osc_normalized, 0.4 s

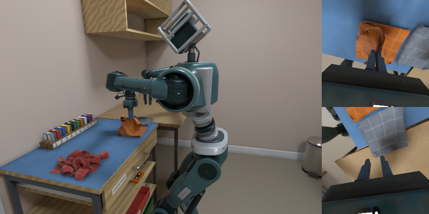R 396 -319 943, -1 0 -100, 99 -15 -1, 28. L 428 -100 898, -1 8 -100, 3 -100 -8, 4. Base. Camera -139 973 1303, 31 -91 -27, -95 -31 -2

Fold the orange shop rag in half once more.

[0.000, 0.000, 0.000, 0.000, 0.000, 0.000, 0.48, 0.013, -0.185, -0.188, 0.031, 0.005, 0.001, 0.97, 0.000, 0.000, 0.000]
